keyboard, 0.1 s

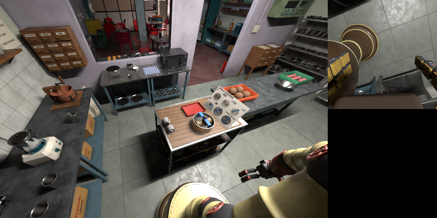R 522 739 154, 0 100 0, 100 0 3, 132. Base. Camera 1026, 0 72 69, 100 0 0

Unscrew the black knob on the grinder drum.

> d1 B 12 -12 0.0
